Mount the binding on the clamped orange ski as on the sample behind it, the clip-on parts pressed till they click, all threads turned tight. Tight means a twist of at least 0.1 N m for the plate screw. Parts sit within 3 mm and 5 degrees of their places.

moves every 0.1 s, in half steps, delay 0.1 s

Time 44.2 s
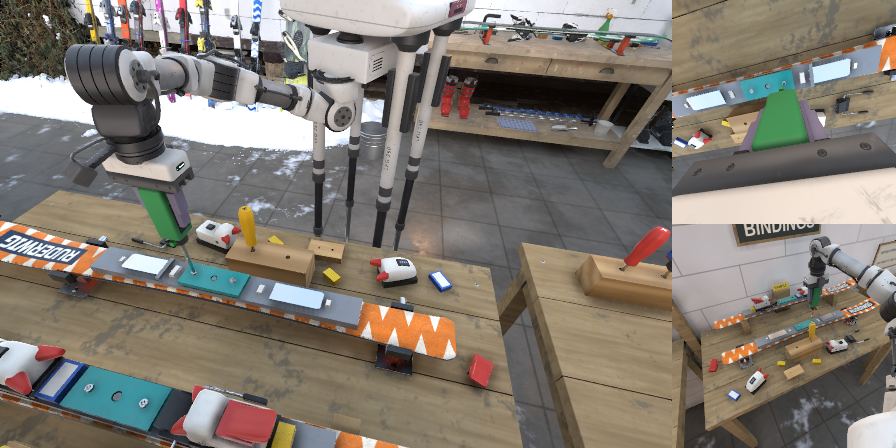C542 R434590345500600499402500521042e433559431

hold
hold
hold
hold
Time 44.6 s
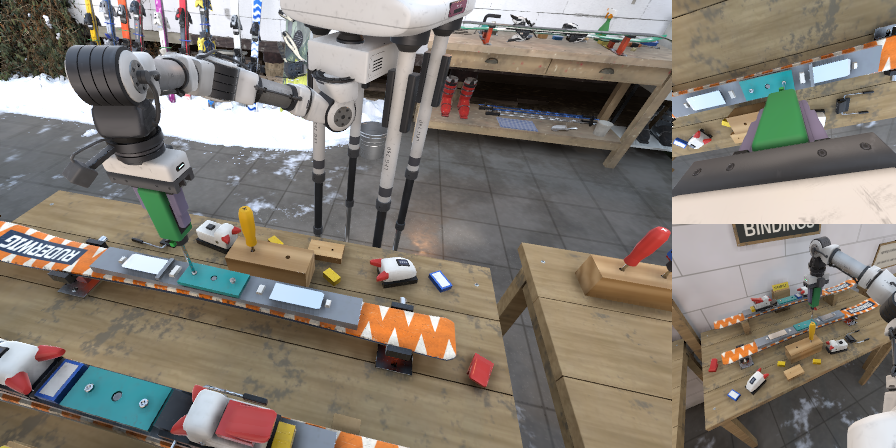C542 R434590345500600499402500521042e433559431

R500512500
hold
hold
hold
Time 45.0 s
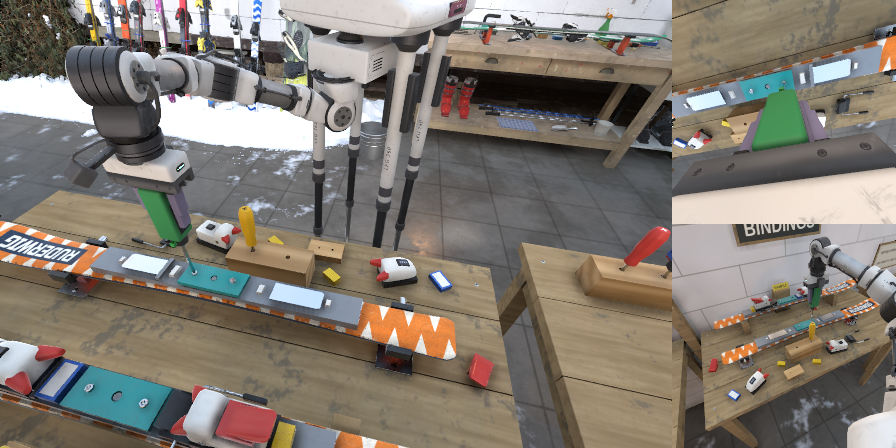C542 R434591345500600499402500521042e433559431

R500512498
hold
hold
hold
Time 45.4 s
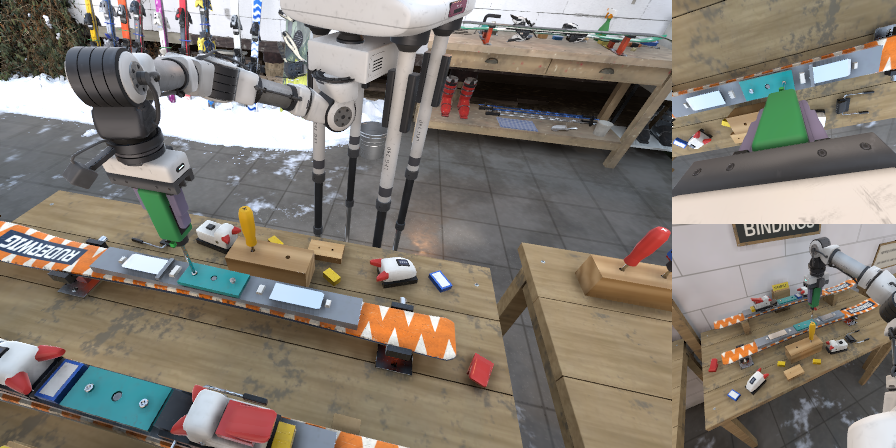C542 R434591345500600500402500520042e433559431

hold
hold
hold
hold
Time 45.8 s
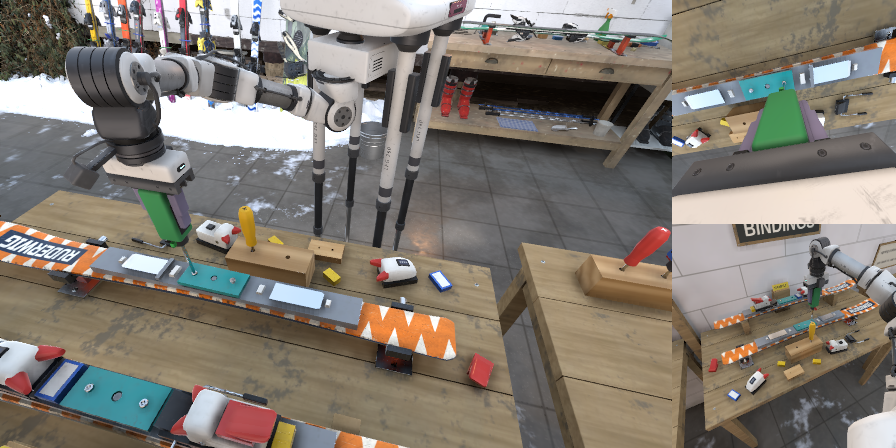C542 R434591344500600500402500518042e433559431

hold
hold
hold
R500512500
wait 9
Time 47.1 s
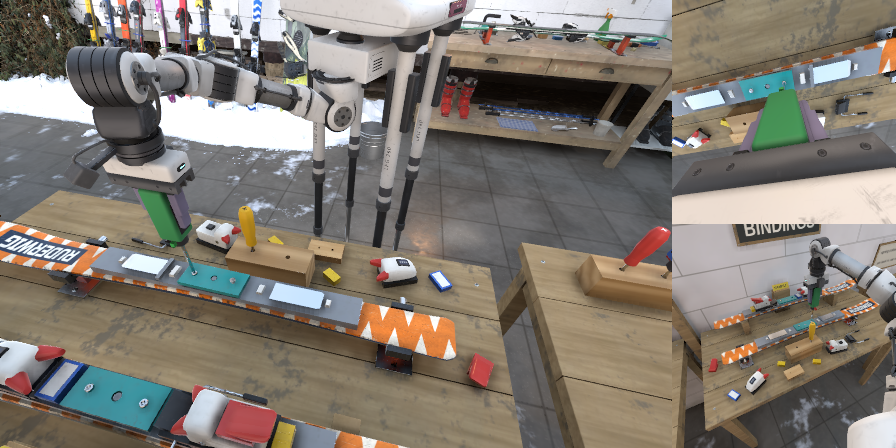C542 R434591345500600499402500519042e433559431

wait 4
R500500500
R502488498
R513474497
R530462494
R562448488
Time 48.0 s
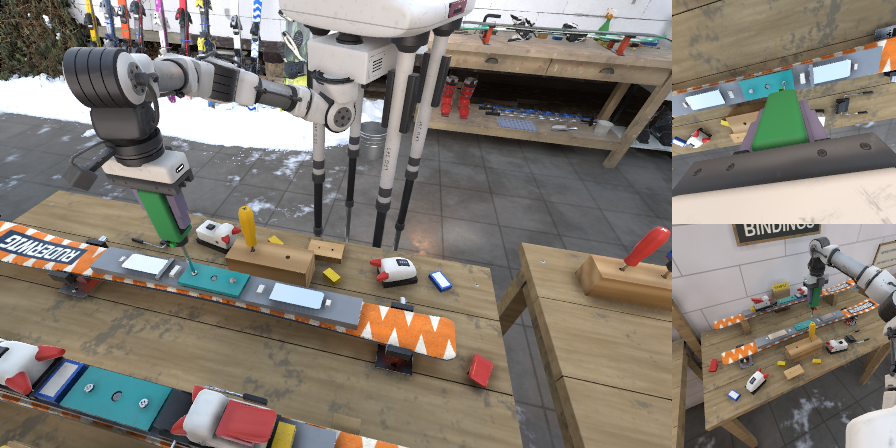C542 R434591344500600501402500520042e434559431

R593436483
R612434481
R583476485
R544516487
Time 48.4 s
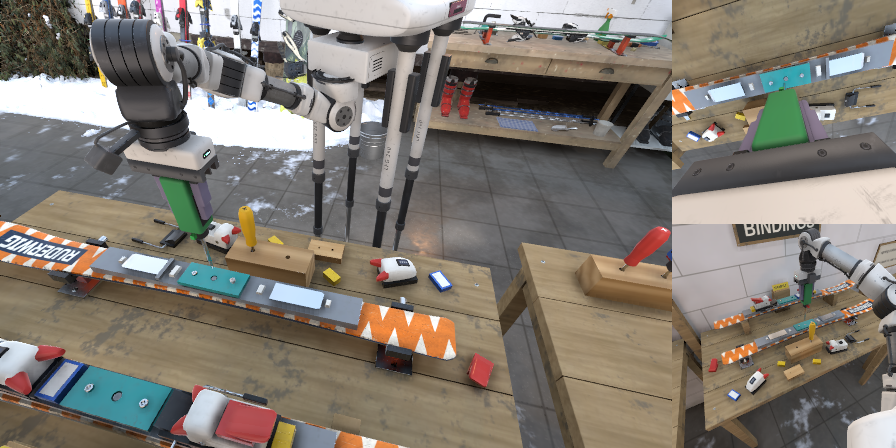C542 R446583342499600500402499520042e439555426

R520522494
R508514502
R502506500
hold
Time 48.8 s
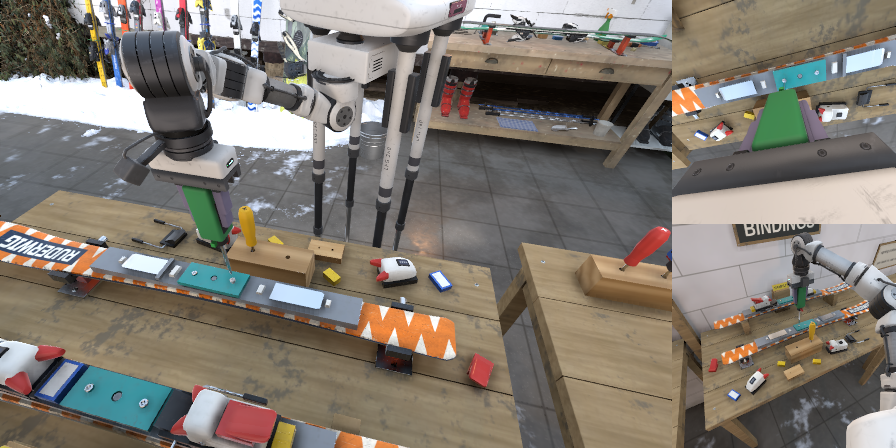C542 R455585340501600500402501521042e440556425

hold
hold
hold
hold
R502506500
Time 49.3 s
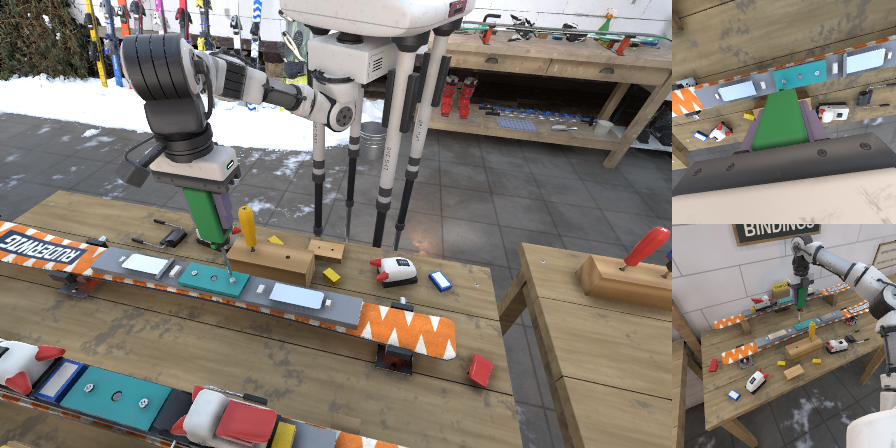C542 R454586340501600500402501521042e440556425

R502514500
R502520500
R500518502
R500516502
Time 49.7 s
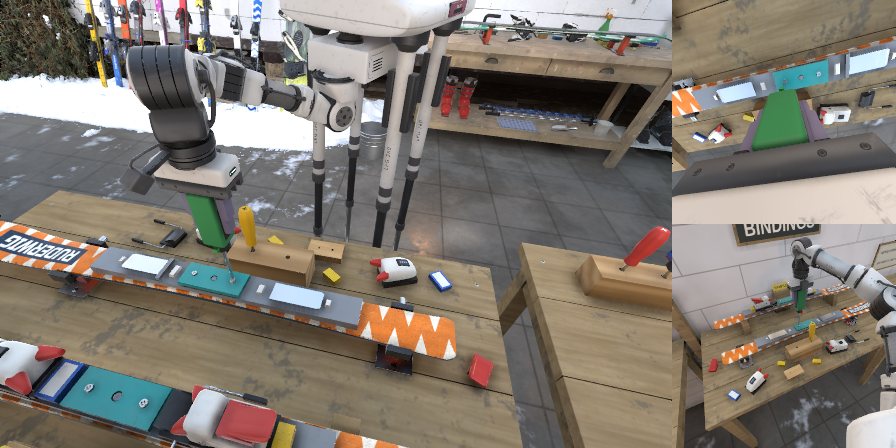C542 R455589340501600500402501521042e439557425

R500516502
R500516500
hold
hold
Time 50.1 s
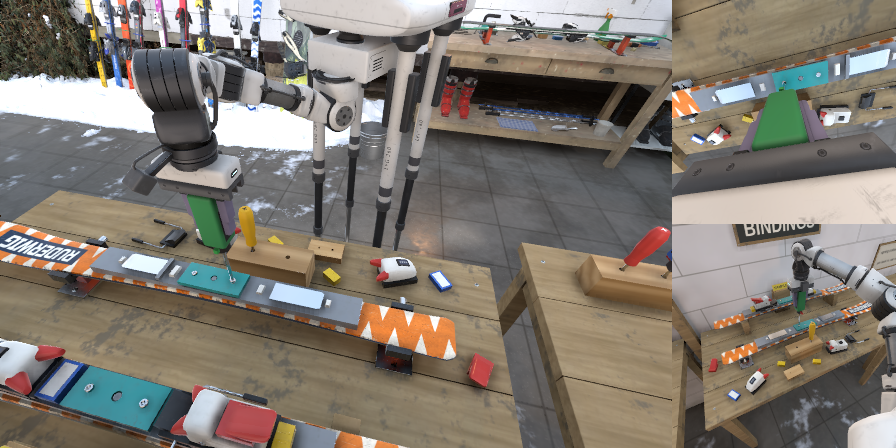C542 R455590341500600499402500521042e438557426

hold
hold
hold
hold
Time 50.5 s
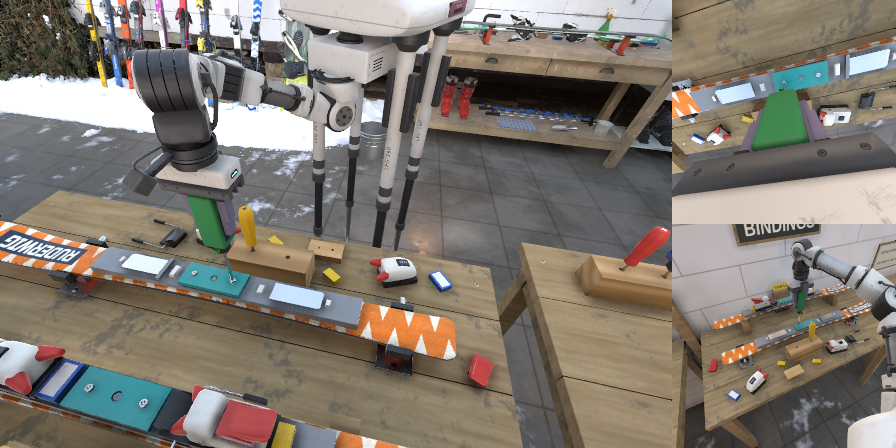C542 R455590340500600499402500521042e438558426

hold
hold
hold
hold
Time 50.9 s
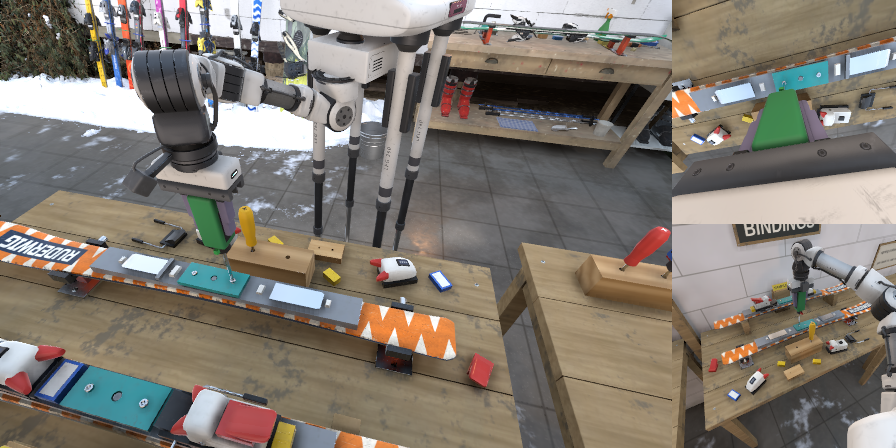C542 R455590340500600499402500521042e438558426

hold
hold
hold
hold
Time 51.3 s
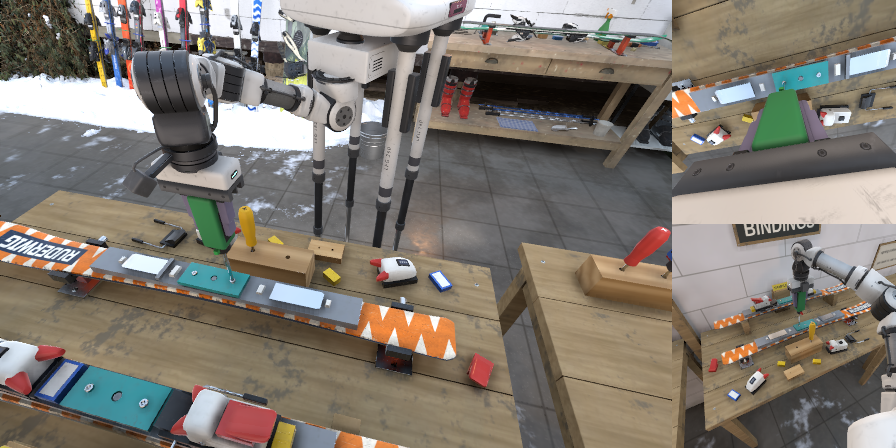C542 R455590340500600499402500521042e438558426

hold
hold
hold
hold
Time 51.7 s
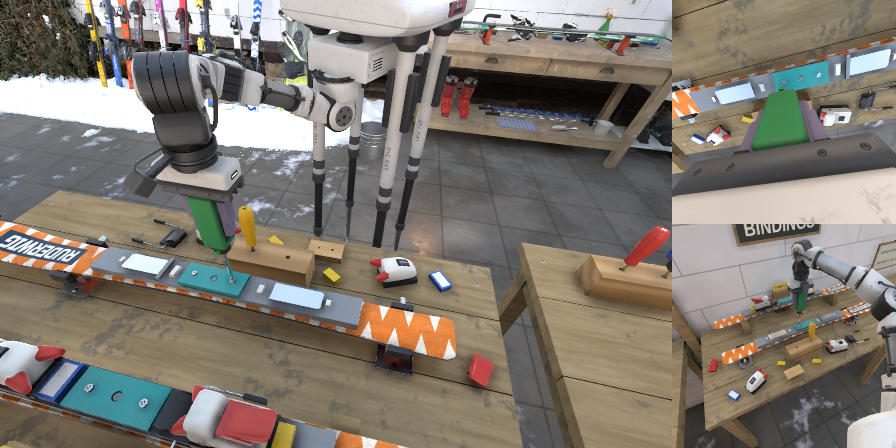C542 R455590340500600499402500521042e438558426

hold
R500510500
hold
hold
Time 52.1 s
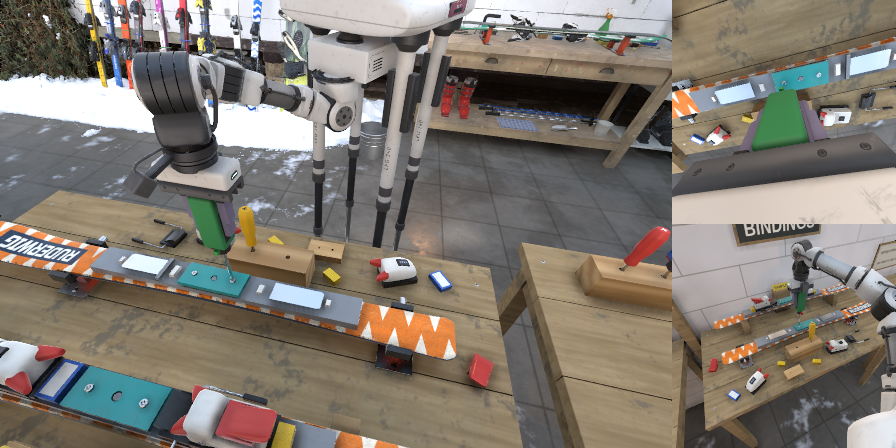C542 R455590340500600499402500521042e438558426

R500510500
hold
hold
hold
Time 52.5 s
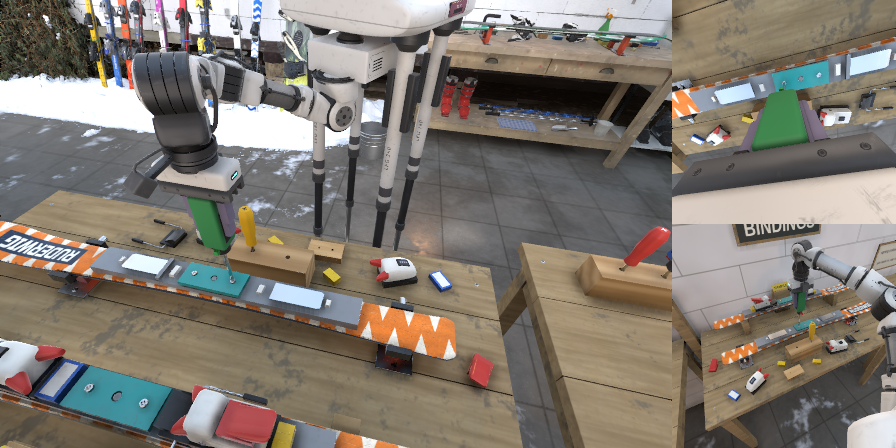C542 R455591340500600499402500521042e438558426

hold
hold
hold
hold
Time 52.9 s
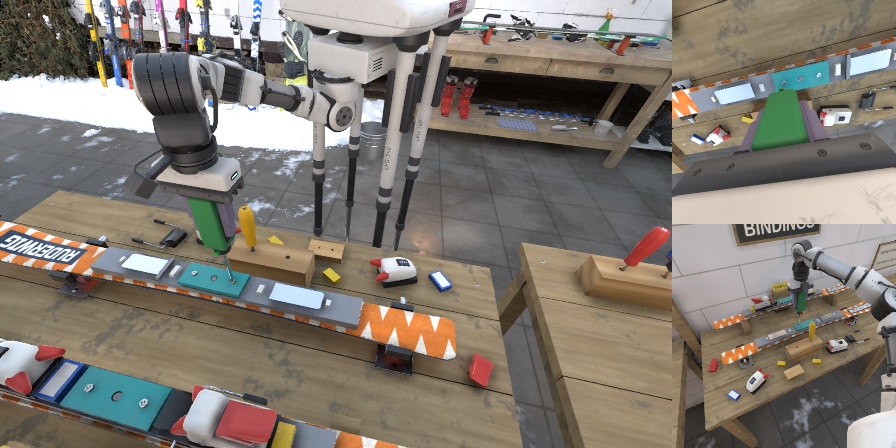C542 R455591340500600499402500521042e438558426

hold
hold
R500510500
R500510500502502498500
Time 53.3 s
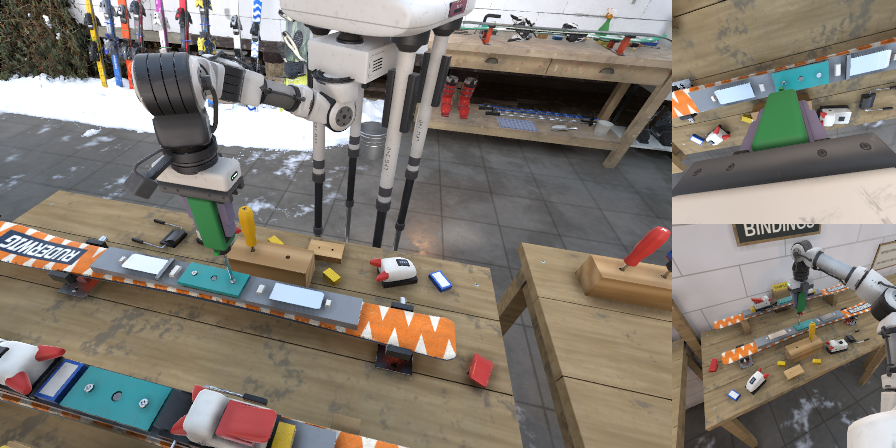C542 R455591340500600499402500520042e438558426

hold
hold
hold
R500510500
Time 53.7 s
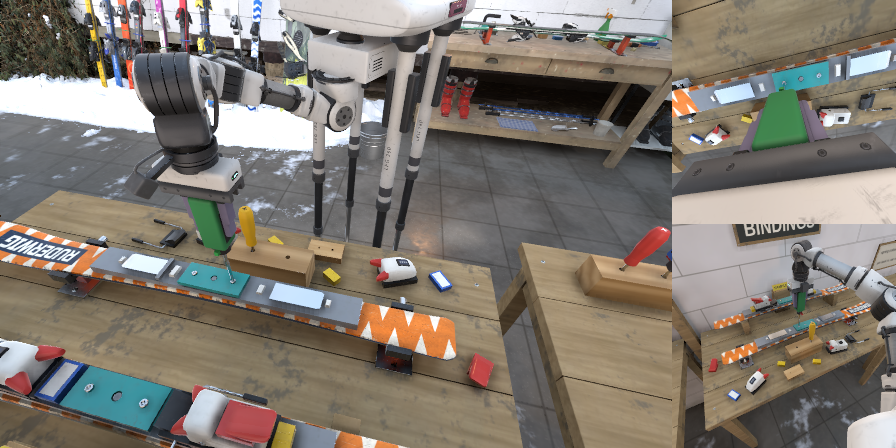C542 R455591340500600499402500520042e438558426

hold
hold
hold
hold
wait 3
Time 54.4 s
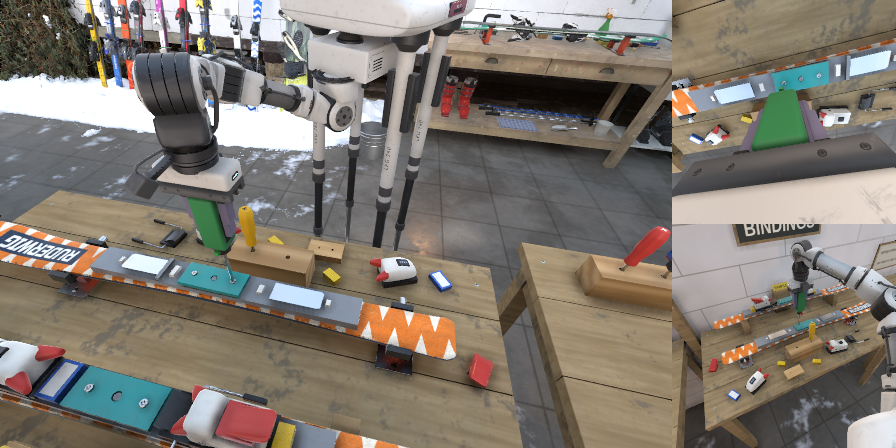C542 R455591340500600499402500520042e438558426

R500498500
R502486500
R509476508
R520470521
R544470544
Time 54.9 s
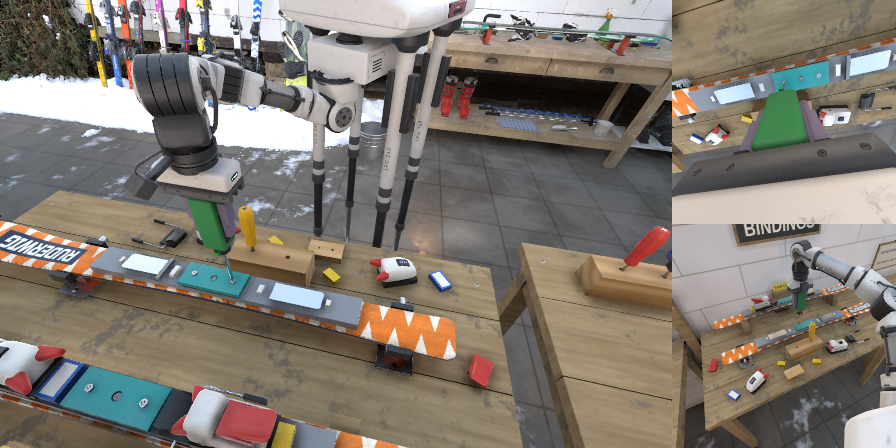C542 R455591340500600500402500520042e438558426

R570472568
R594474589e483490531
R591500584
R574520568
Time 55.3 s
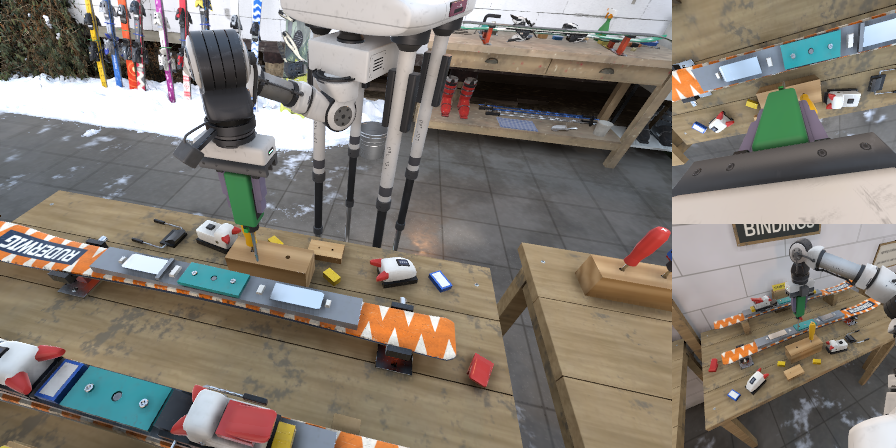C542 R468587354500600499402500521042e434554433

R560522557
R539522539
R519524518
R505520505
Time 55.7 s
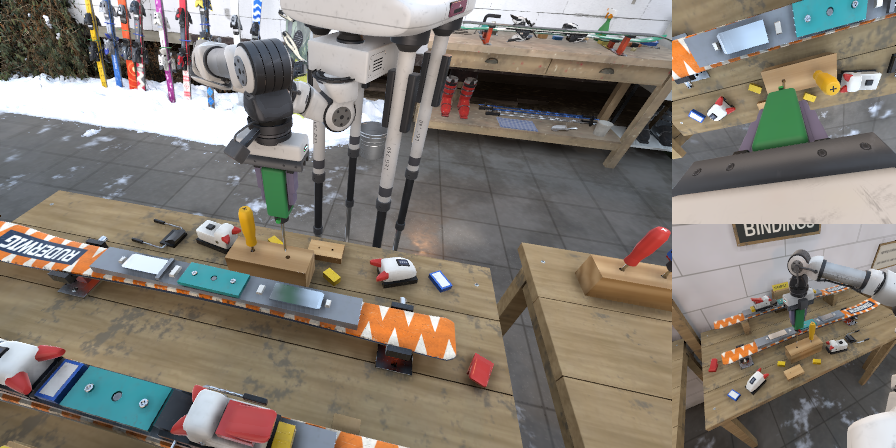C542 R478592364500600500402500521042e431554438

R502510500
hold
R500498500
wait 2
R500508502
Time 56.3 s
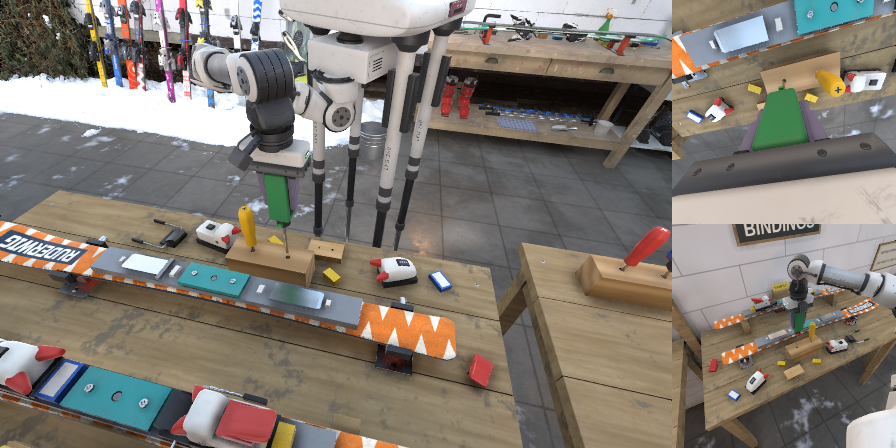C542 R478595364501600501402501521042e430556438

R500518502502498500500
R498528500
R498532500
R500542500
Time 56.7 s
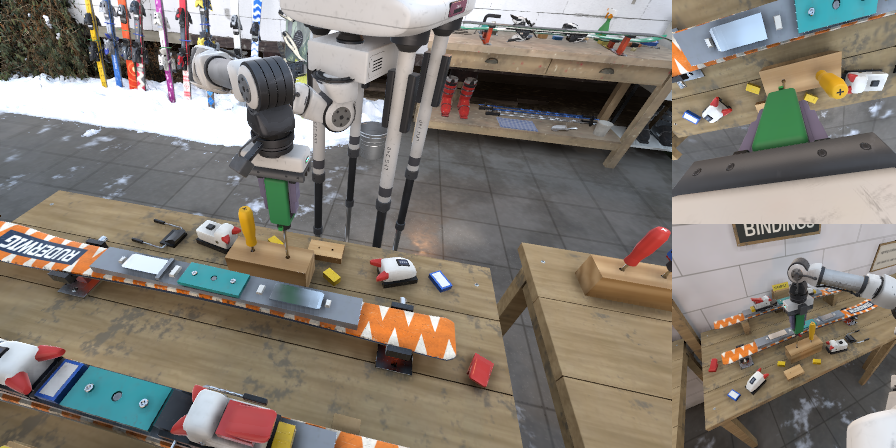C542 R478597364500600501402500520042e430557438

R500550500
R500552500
R500550500
R500538500
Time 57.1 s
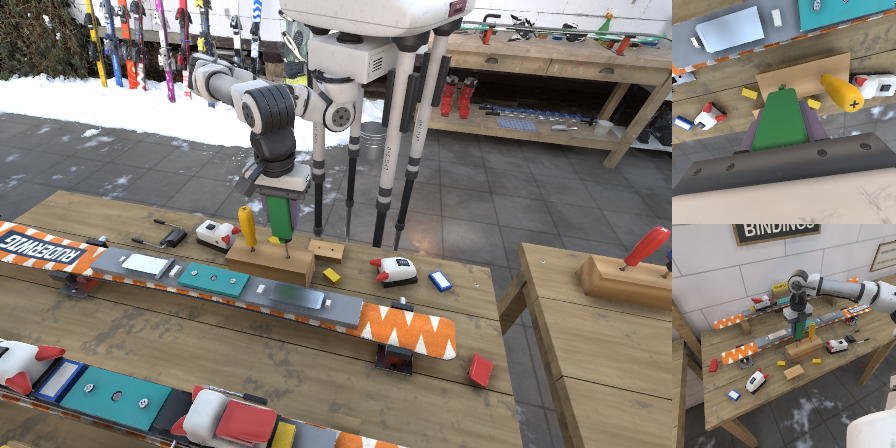C542 R478608364501600502402500520042e428561438

R500526500
R500512500
hold
hold
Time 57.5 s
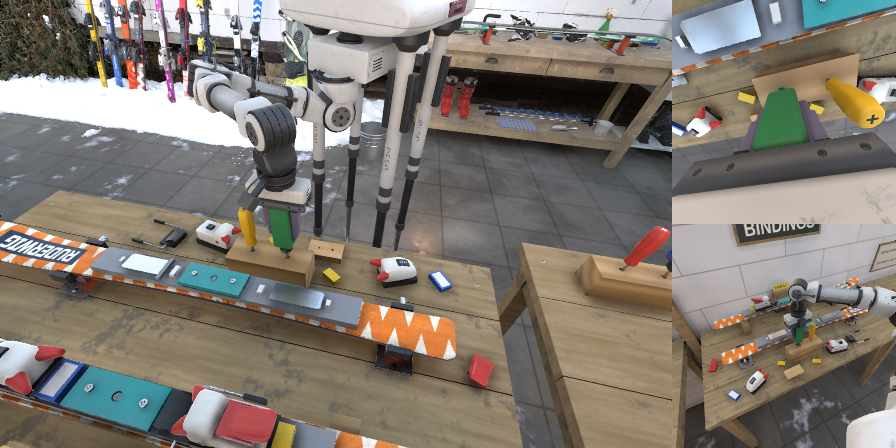C542 R478614364501600502402500520042e427564438

R500500500500500500513
hold
hold
hold
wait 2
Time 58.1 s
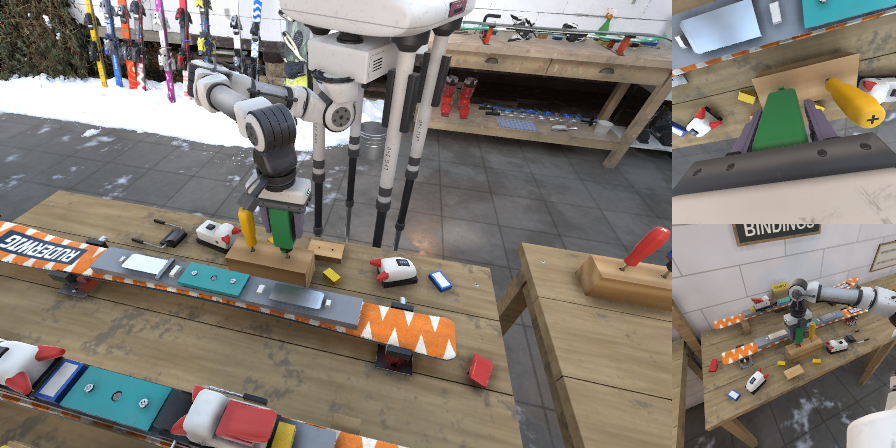C542 R478614364501600502402500520055e427564438

hold
hold
R500486500
R500466500
R500430500
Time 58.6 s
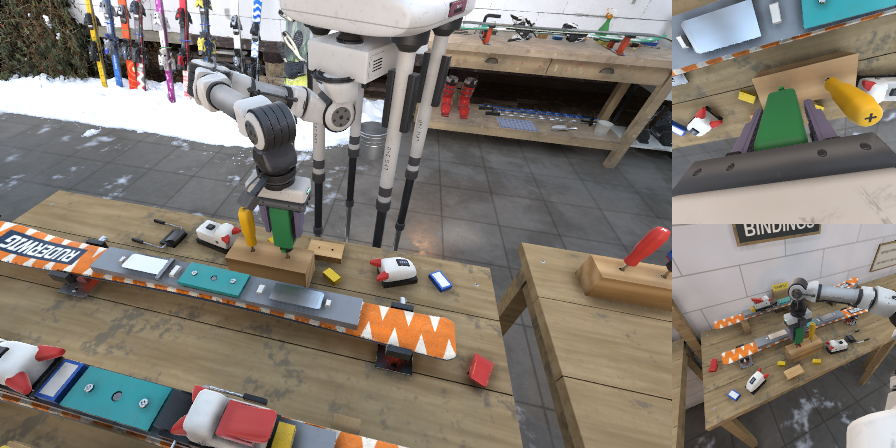C542 R478613364501600502402500520055e427563438

R502402500
R508388500500504500500
R520396500500506500511
R545428499500514500500
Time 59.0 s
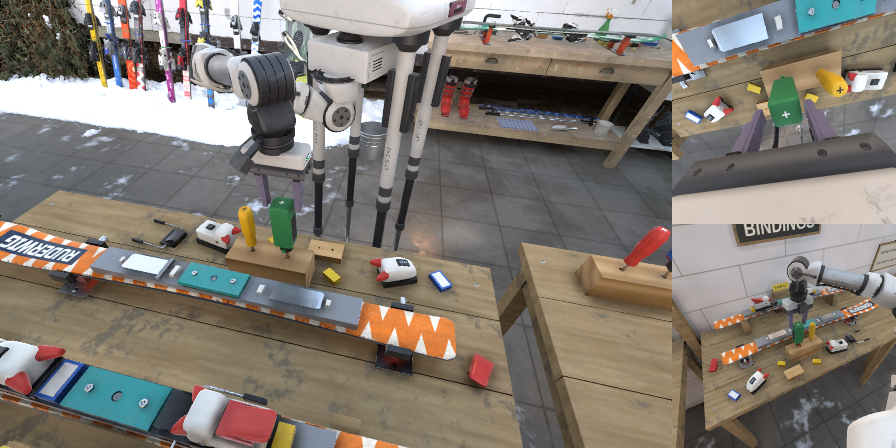C542 R478596364501600501402500521055e430556438

R570468496500520500500e528490463
R597510494500530500500e528512446
R614540493500534500500e533518439
R624554495500538500500e541526431
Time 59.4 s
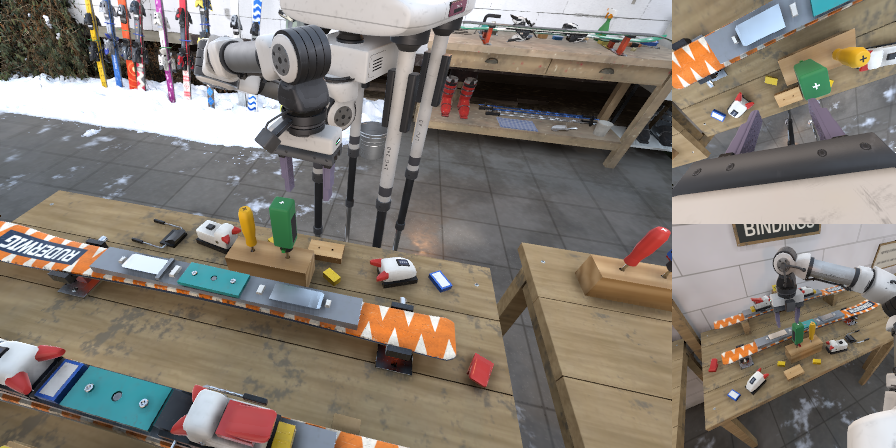C542 R494588364501600501407500537066e436552432

R628554496500538500500e547520432
R628554494500538500500e556520430
R626554494498538500500e562526427
R628556496498538500500e570524431
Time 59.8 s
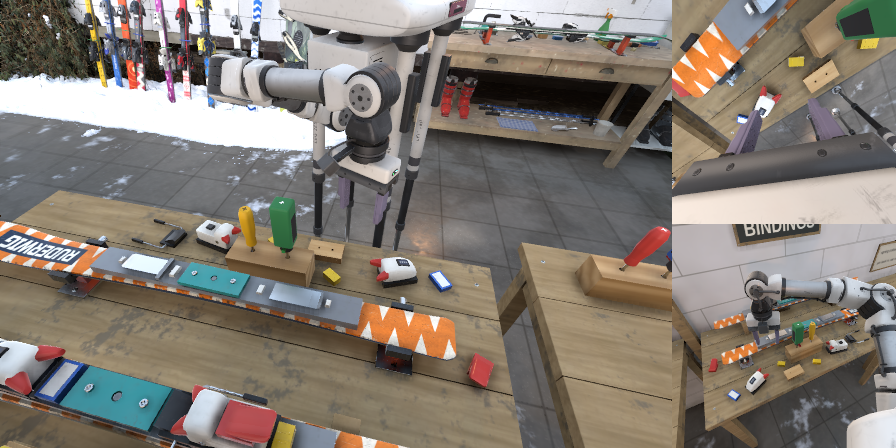C542 R520599363500600501420500560066e446556418

R628556496500538500500e578512439
R626554494500538500500e585526436
R624554493500538500500e589538437
R618560494498536500500e587536447
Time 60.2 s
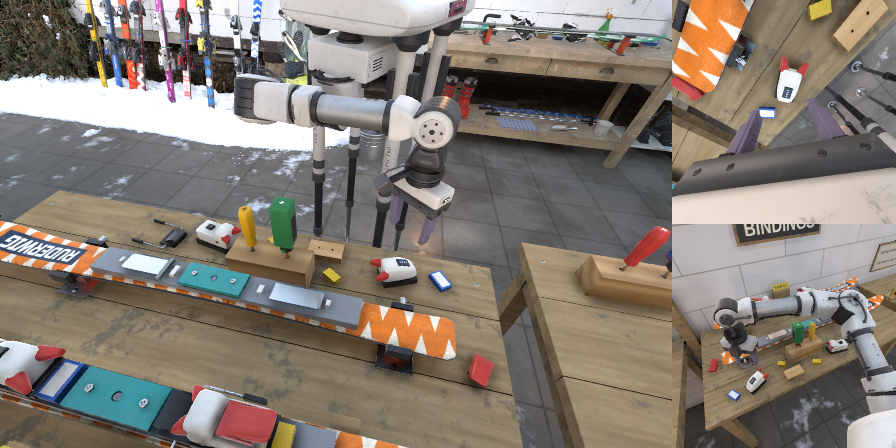C542 R542609363500600501436499577066e462560405

R607566496498534500500
R582568499498526500500
R558566498500518500500
R535570497500512498500
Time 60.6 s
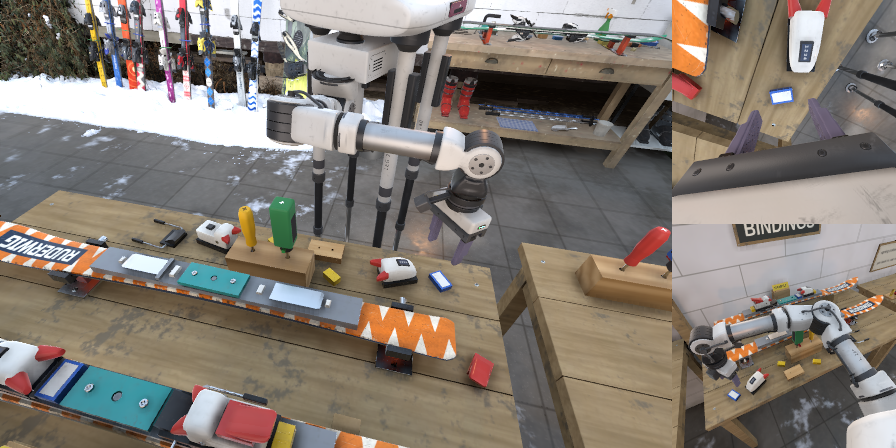C542 R565624362499600500456500590066e479566396

R523570499
R512562500
R504546499498500500500
R500528500
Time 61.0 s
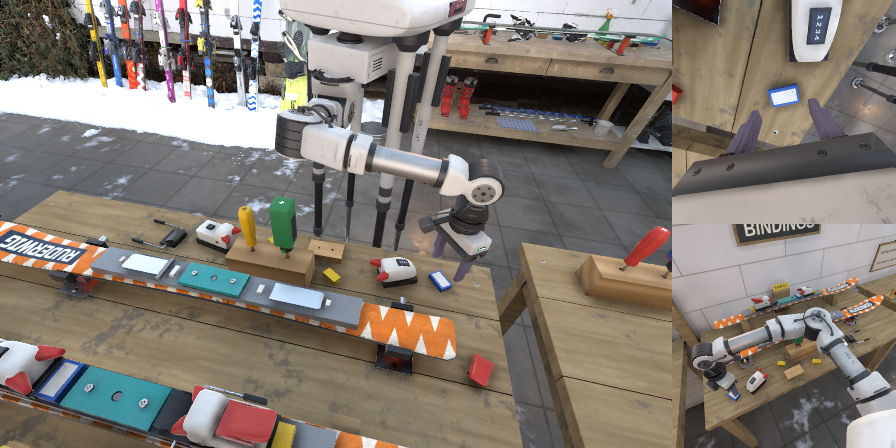C542 R569637362500600500460500592066e483572393

R498514500
R498504500
hold
hold
R500510502
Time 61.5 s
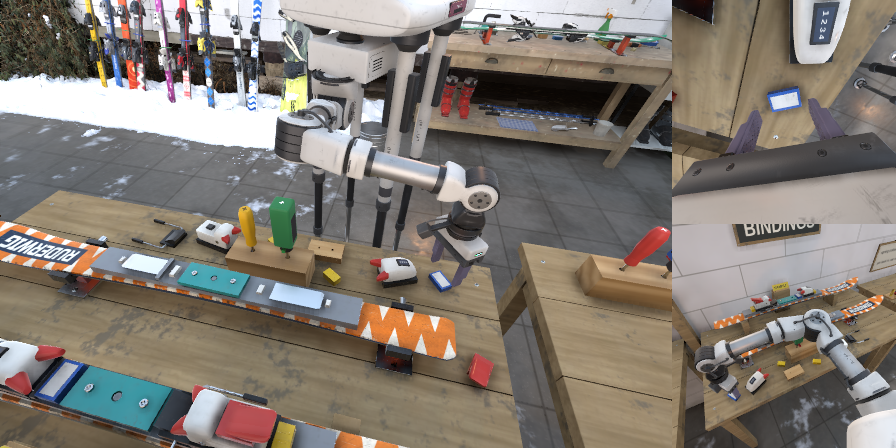C542 R569640362500600500460500592066e483574393

R498520502502502500500
R498536502
R498542500
R500540502
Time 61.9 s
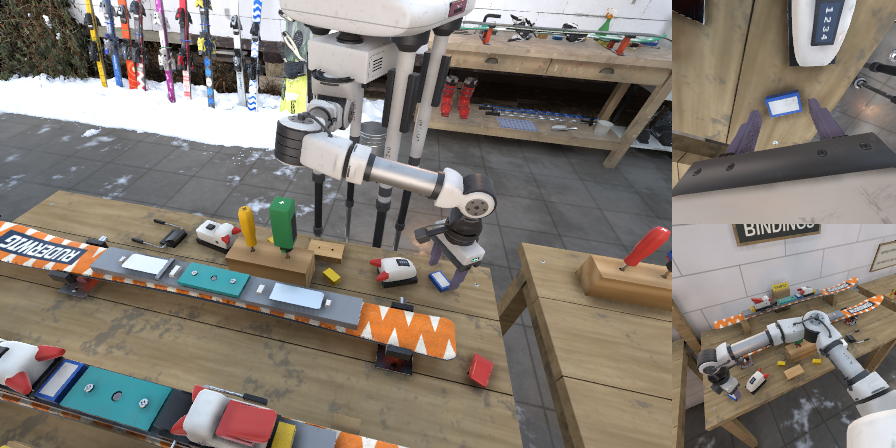C542 R568644362500600501461499592066e483576392

R500526500500498500460
R500514500500500500460
R500506500500500500460
R500502500
